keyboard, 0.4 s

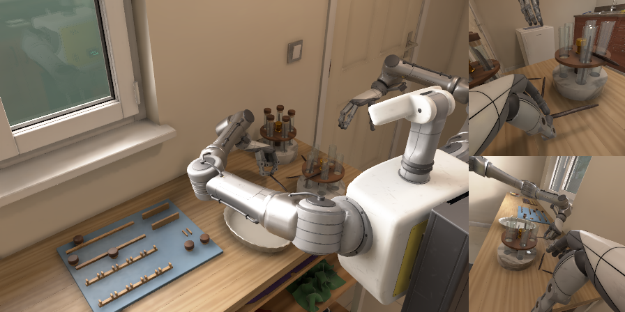R 459 774 1409, -12 93 -35, -97 -18 -16, 104, tips 9 -10 133, 25 112 135, 6 113 135, -11 113 131. L 124 907 1292, 25 89 -38, -84 0 -55, 0, tips 18 -42 122, 19 -60 124, 7 -47 73, -10 -44 65. Base. Camera 1799, 0 54 84, 100 1 0

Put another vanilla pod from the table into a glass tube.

L> r34
